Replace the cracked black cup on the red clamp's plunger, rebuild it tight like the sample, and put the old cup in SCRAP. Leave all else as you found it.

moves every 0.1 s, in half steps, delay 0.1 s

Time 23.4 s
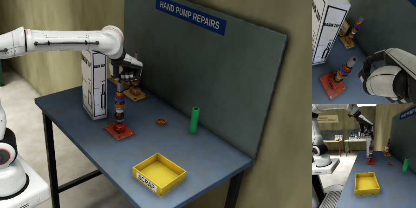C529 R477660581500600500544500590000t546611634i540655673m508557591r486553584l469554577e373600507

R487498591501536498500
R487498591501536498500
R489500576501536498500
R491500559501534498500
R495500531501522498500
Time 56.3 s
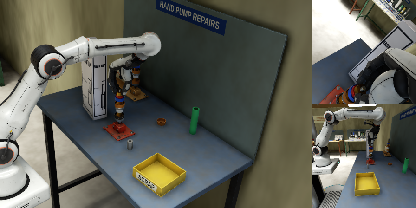C529 R475678607501600501421500561018t522547676i534587678m509585678r485561579l469560572e417616535

Rt500504499i500498499m500498499
Rt500499500i500501500m500501500
Rt500499500i500502500m500501500
Rt500499500i500502500m500502500
Rt500498500i500502500m500502500
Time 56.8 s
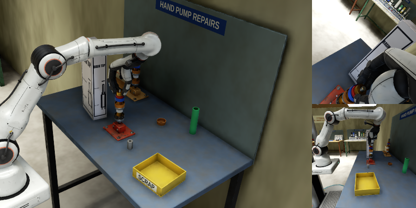C529 R475678607500600500421500561023t522544676i534589678m509587678r485561579l469560572e417616535

Rt500493500i500507500m500509500r500498503l501498503
Rt499492500i499508500m500512500r500499505l501497504
Rt499494500i499505500m500512499r501495507l501497508
Rt499498500i500501500m500503500r500498508l500499505
R498492499500504500500i500499500m500498500r500500506l500499504
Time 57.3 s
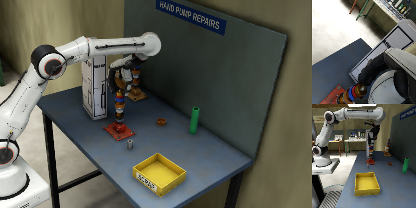C529 R475679606500600500421500561041t522536676i534597678m509600678r486557586l469556578e417616535

R498478499500518500500r500501505l500500502
R499464497500530500500r500500503l501500502
R497450497500532500500r500500503l501500502
R498448495501532498500r500500502l501500502
R497458488501534498500l500500502
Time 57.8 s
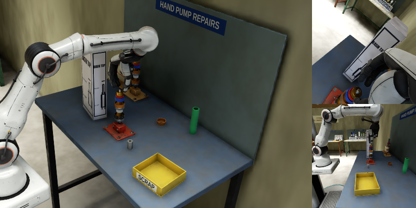C529 R475670606500600499435500576039t521536676i534596678m509597678r486558593l469556582e413613532

R496472476503534499500l500500502
R493490462503532499500
R492502450501532498500
R492506446500532500500
R492506446500532500500
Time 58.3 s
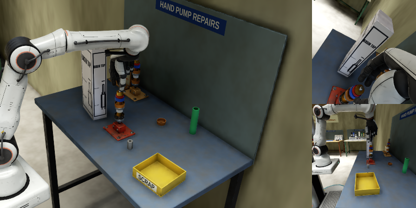C529 R473666598501600500463500593039t521536676i534596678m509597678r486558594l469556584e401606522

R494508455501532498500
R494504471501528498500
hold
R500500496498504499500
hold
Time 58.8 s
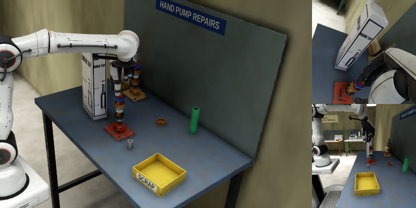C529 R472668590501600501484499599039t521536676i534596678m509597678r486558594l469556584e389602514

R498498499
R498498499500498500500t503501500i500503501
Rt533517498i502522502m501514504r500500503l501499501
Rt564543483i504567490m501545506r499503535l500498515
Rt569569460i503585474m499587492r493552574l492522552
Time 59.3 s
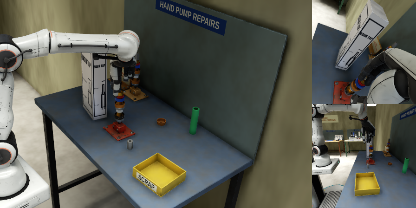C529 R472668590501600500484500599042t540544677i535610680m509604681r486557596l470555585e389602514

Rt538582441i501574465m497599467r489627555l479579558
Rt494574442i500544469m497568468r490636513l472613522
Rt484543465i500519483m498530479r497590477
Rt489516487i501506494m499505495r501523486l491544477
Rt498497505i502492508m499474518r501498502l499511491
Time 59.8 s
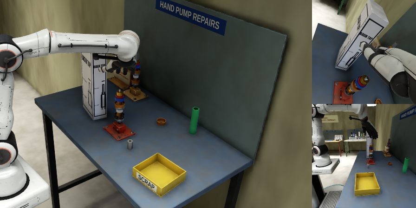C529 R472668590500600500484500599040t584645606i537701641m507712652r475695648l443665630e389602514

Rt492485519i503479519m500400525r503441524l503480513
Rt479476524i503471523m501354476r508375496l514423520
Rt468475519i502470520m502379427r509371443l524387480
Rt472483510i501479512m501446417r506422414l521411438
Ri500486507r502479442l515462437
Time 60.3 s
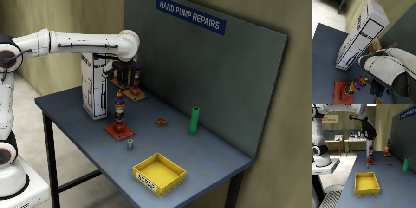C529 R472668590501600500484500599000t557620632i541668667m507557619r485558626l458568631e389602514

R498498499t493496501i500491504r501499481l505497466
Rt499496500m500501495r500501492l501501490
R498508499500506500500
R498530499500520500500
R498548499500532500500t499498500
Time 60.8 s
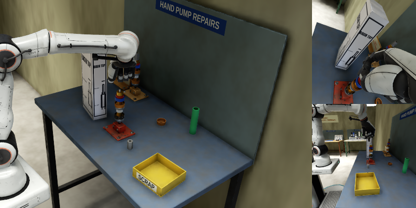C529 R472670590500600500487500599000t547612634i541656672m508558591r486553584l469553578e388602514

R498552499501536498500t499499500
R498542490501532498500
R493522473
R494504460
R504498458501500498500
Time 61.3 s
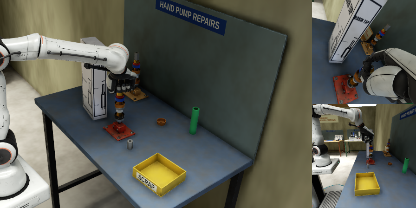C529 R472680586500600500511500599000t546611634i541656672m508558590r486553583l469553578e381601511

R516498465
R525498474i498499500
R532500484i496499500
R537500495i495500500
R537502510
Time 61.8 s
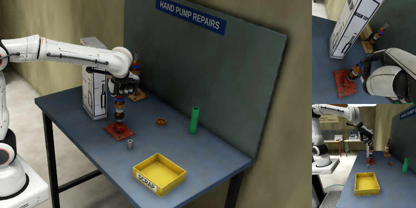C529 R476679579501600501509499600000t546611634i545651673m508558590r486553583l469553578e381601510

R527504523i495504499
R515500531i496506498
R501500536i498508498
R489498534i501507498
R475498526i502507498
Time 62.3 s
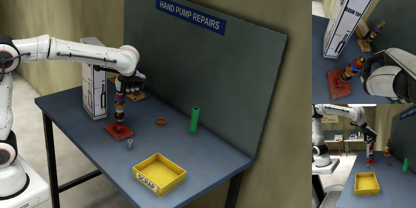C529 R481680586500600500511500599000t546611634i536654673m508558590r486553583l469553578e388602513

R467498516
R464498501i503502499
R467498490i503500500
R474498479i503496502
R483498470i504493503
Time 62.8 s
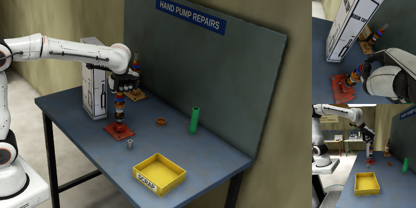C529 R474680587501600500512500599000t546611634i539665669m508558590r486553583l469553578e382601511

R496498465i503491503
R511500466i500490504
R524500471
R532500482i497494502
R536500494
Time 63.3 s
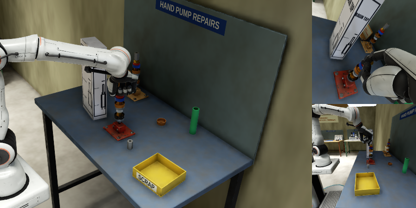C529 R474679580501600501510499600000t546611634i547654673m508558590r486553583l469553578e380601510

R535502509
R527504523i496502499
R515500531i495504499
R500500535i495506498
R487500534i498507498
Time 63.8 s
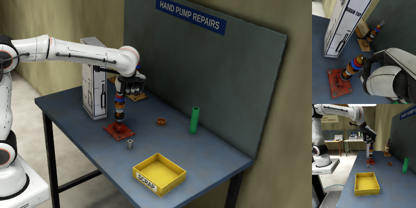C529 R482680584500600500511500599000t546611634i538648674m508558590r486553583l469553578e387602513

R475498526i501508497
R466498517i502508497
R461498504i504506498
R463496490i504502500
R471496476i505502500
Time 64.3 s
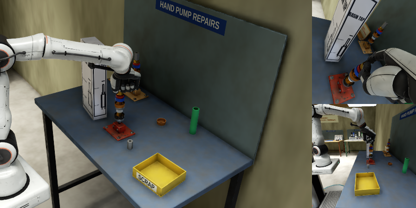C529 R475680588501600500513500599000t546611634i536663669m508558590r486553583l469553578e384601512

R484496468i505498501
R498498466i505496502
R510498467
R522500471i500494503
R531500481i497491504
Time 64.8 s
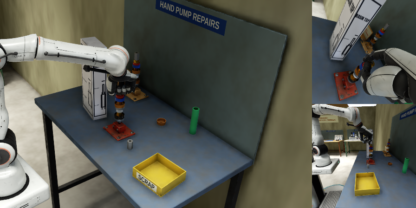C529 R473679581501600500510499599000t546611634i548665668m508558590r486553583l469553578e379601510

R537500495i493490504
R538500508i490494503
R535502520i487498502
R524504524i490504500
R509500519i495504499
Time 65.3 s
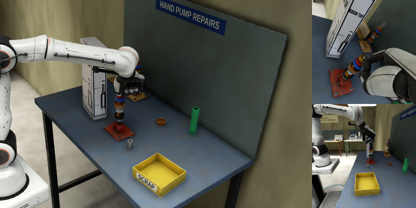C529 R481679582500600501509499600000t546611634i540646676m508558590r486553583l469553578e386601512

R499500508i498504499
Ri500504499
Ri502505498
hold
Ri503505498
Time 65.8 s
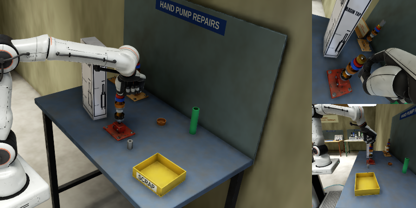C529 R482680583501600500511500599000t546611634i537651675m508558590r486553583l469553578e387602513

R497496503i504507497
R493496515i504508497
R488494525i505508496
R479494526i505507497
R470496517i505504498
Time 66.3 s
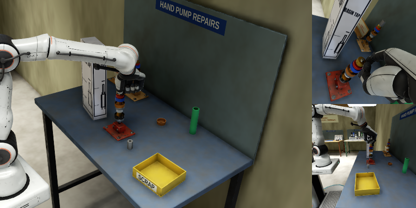C529 R481679587500600499512500599000t546611634i539659671m508558590r486553583l469553578e387602513

R467498505i504501500
R468498494
R473498483i502498501
R480498476i500496501
R491498472i498496502
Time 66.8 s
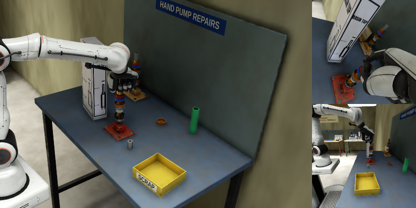C529 R473679587501600500511500599000t546611634i544662670m508558590r486553583l469553578e381601511

R501498470i497494502
R511498470
R522500475i496493503
R532500484i495496502
R536500494i495497502
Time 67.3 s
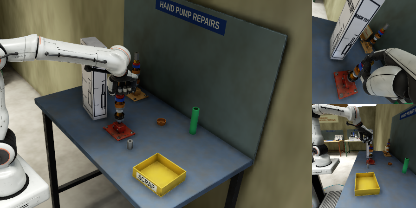C529 R474679580501600501510499600000t546611634i546655672m508558590r486553583l469553578e380601510

R533502509i495501500
R525502518i497503499
R514500526i498504499
R504500530i500505498
R492498532i502505498
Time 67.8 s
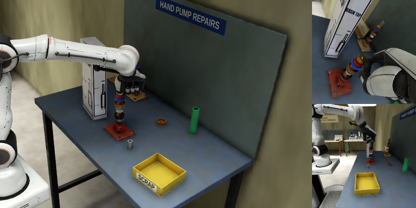C529 R481679583500600500511500599000t546611634i537653674m508558590r486553583l469553578e387601512

R483498527i503505498
R472498518
R468498512i503500500
R476498513i503498501
R484492515500502500500i502497501
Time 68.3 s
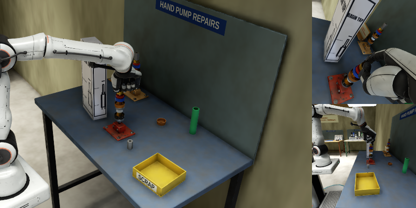C529 R476679589501600500512500599000t546611634i540660671m508558590r486553583l469553578e385601513

R493472510500508500500i501497501
R498454505500512500500
R498448510500514500500
R497456525502516501500i499500500
R496474549501516498500
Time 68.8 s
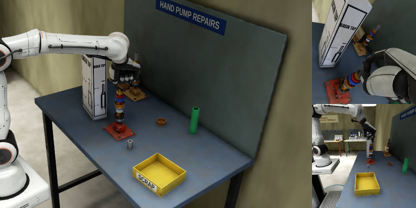C529 R475670593500600500521500598000t546611634i541656672m508558590r486553583l469553578e382601512

R495492564501516498500
R495498559500516500500
R496498542501514498500
R497498521
R498500504503502499500
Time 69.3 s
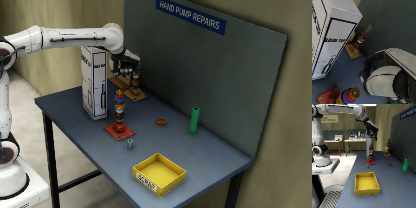C529 R474667607501600499535500594000t546611634i541656672m508558590r486553583l469553578e383601514

hold
hold
Rt500499501
Rt500487516i499498501m500498510
Rt494449540i496496503m500505545r500501502
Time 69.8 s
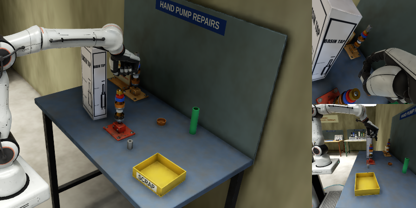C529 R474668607501600500535499594000t546610634i540656672m508557590r486553583l469553578e383601514

Rt486410544i494494505m500537576r500500503l501501502
Rt481395525i494490505m501582573r500502507l501501504
Rt481428506i497495502m501577542
Rt487457495m502549511r500501504l501500502
Rm501524500r500501502l501501502
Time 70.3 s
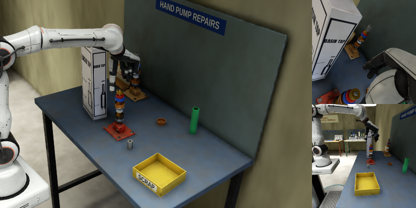C529 R474668607501600500535499594120t525497679i534644678m508632678r486555590l469554581e383601514

Rt498491497r500501502
Rr500501502l501501502
R498502499t500506501i500501499m500496500r500501503l500501502
R499520497t500513501i500495499m500489500r500501502
R499540497t500517501i500492499m500488500
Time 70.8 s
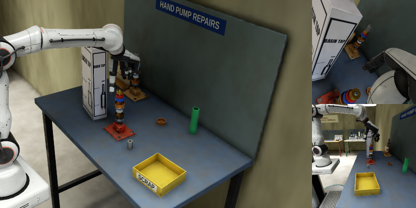C529 R474668607501600500535499594134t522488676i533641679m509646678r486556593l470555584e383601514

R501556498t500513500m500488500
R499562497t500512500i500493499m500488500
R499566497t500513500i500489500m500488500
R499564497t500515500i500488500m500488500
R499556497t500512500i500488500m500488500
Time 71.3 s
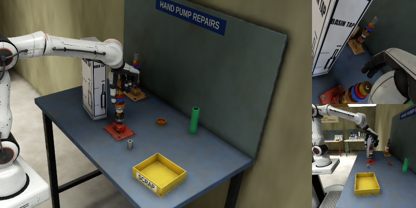C529 R474685607501600500535500594094t522511676i533627678m509626678r486557594l469555585e384601515

R499542497t500510500i500488500m500488500
R499522497t500502500i500488500m500490500
Rt500501500i500495500m500495500
Rt500497500i501500500m500499500
R498498499t500508499i500497499m500496499r500500498l501500499
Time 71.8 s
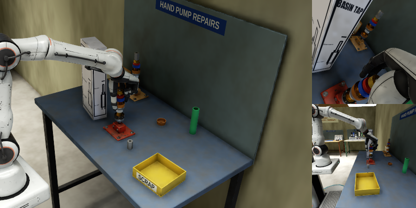C529 R474692607501600500535499594069t522521677i533612678m509611678r486557594l469555585e386602516

Rt499501500i500498500m500499500r499500500l501500500
Rt500507500i500496500m500496500r500500499l500500499
R498498499t500499501i500499501m500501501r500500501l500500501
Rm500501500
hold
Rt500499500
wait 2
Rt500506500i500494500m500495500
hold
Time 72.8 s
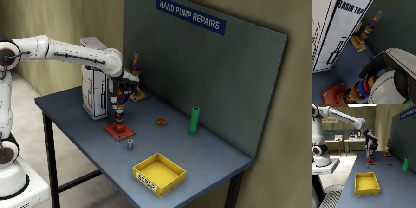C529 R474692607501600500535499594065t521524677i534609678m509610678r486557594l470555585e386602516

Ri500494500m500495500
Rt500505500i500494500m500495500
Rt500504500i500494500m500495500
Rt500504500i500494500m500495500
Rt500505500i500494500m500495500
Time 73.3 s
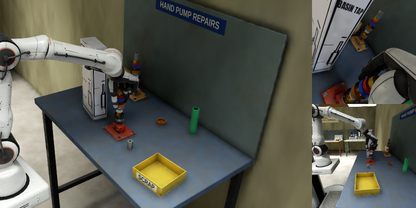C529 R474692607501600500535499594048t522531677i534600678m509602678r486557594l470555585e386602516

Rt500505500i500494500m500495500
Rt500505499i500498499m500495500
Rt500502499i500497499m500499500
Rt500508498i499495499m500498499r500500498l501500498
Rt501513497i499492498m500496498r500500496l501500496
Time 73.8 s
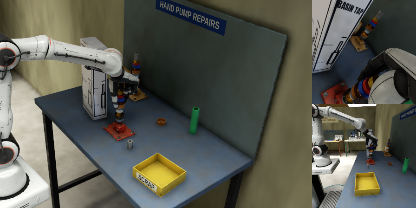C529 R474692607501600500535499594041t522534677i534596678m509597678r486557594l470555585e386602516

Rr500500496
Rr500500496l501501496
Rr500500496l501501496
Rm500496499r500500496
Rt501513498r500501496l500501497
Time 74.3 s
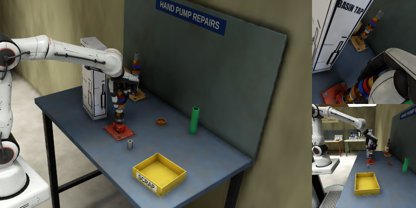C529 R474693607501600500535499594039t521535676i534595678m509596678r486557588l470556579e386602516

Rr500501496l500501497
Rm500495498r500501496l500501497
Rt501513497i499492498r499501496l500501497
hold
Rr499502498l500501498
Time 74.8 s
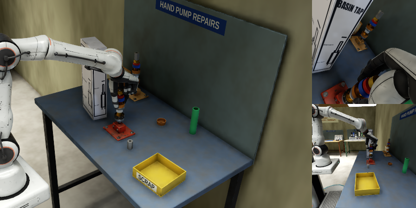C529 R474693607501600500535499594039t521535677i534595678m509596677r486558582l470558575e386602516

hold
hold
R499492497r500502499l500501499
R499486497
R500486500
R502490501
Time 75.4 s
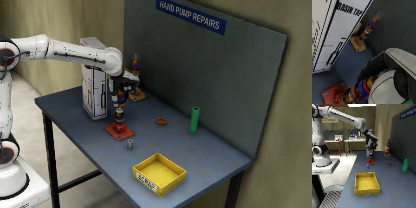C529 R474691607501600500535499594039t521536677i534595678m509596677r486561580l469560572e385602516

R500492500t502514497
R496492498t502516496i499491498m499494498
R495494496
R496496494t502516497
R501496494t502515497m500494498
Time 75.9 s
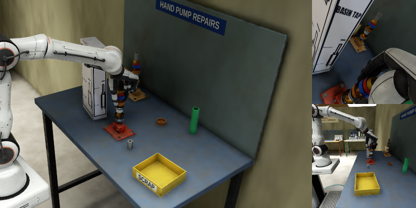C529 R474690607501600500535499594038t522536676i534595678m508597677r486561580l468560572e385601515

R503492497
R503480499
R498466499
R496454498
R498450499
